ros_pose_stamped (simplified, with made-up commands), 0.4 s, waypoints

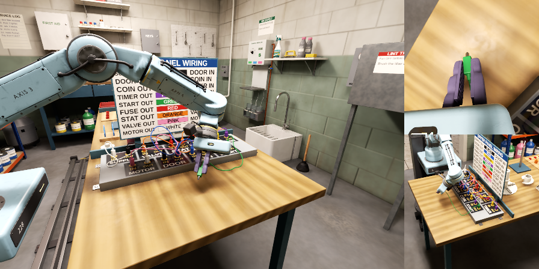R 636 -145 79, -42 -45 -79, -73 68 1, 11. Base. Camera 445 -574 358, 40 85 -35, 91 -42 1
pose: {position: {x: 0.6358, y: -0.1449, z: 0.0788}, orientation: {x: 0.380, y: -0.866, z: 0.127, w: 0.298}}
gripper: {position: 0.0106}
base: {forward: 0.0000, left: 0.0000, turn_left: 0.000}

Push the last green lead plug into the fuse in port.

pose: {position: {x: 0.6845, y: -0.0080, z: 0.1271}, orientation: {x: 0.374, y: -0.919, z: 0.045, w: 0.116}}
gripper: {position: 0.0000}
base: {forward: 0.0000, left: 0.0002, turn_left: 0.000}
